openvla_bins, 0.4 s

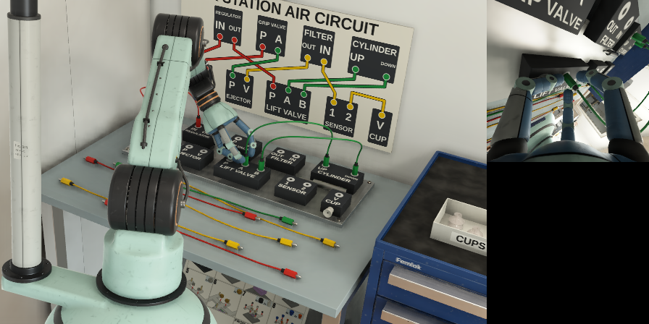R -4 -14 1802, 51 86 4, 65 -36 -67, 26, tips 0 -15 144, 20 12 147, -20 12 147. Base. Camera 934, 6 -87 -49

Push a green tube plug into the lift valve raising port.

120 115 128 128 128 128 61 128 124 129 128 128 128 129 127 128 128 128 128
